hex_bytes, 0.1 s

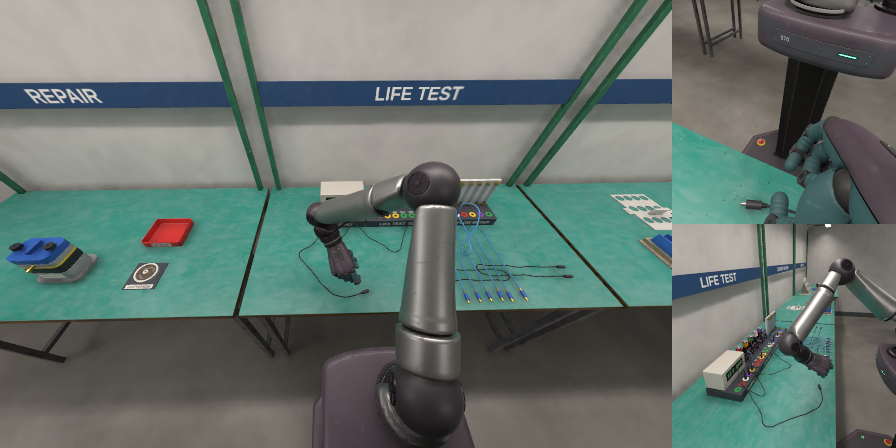R 74 657 377, 48 87 5, 11 0 -99, 12, tips 18 28 107, 17 66 108, 6 44 74, -10 40 66, -21 39 59. Base. Camera 786, 0 74 67, 100 0 0

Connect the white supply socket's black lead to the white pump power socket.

78E7F48D5800800800E12800800800800800800800800800800800800800800800800800800
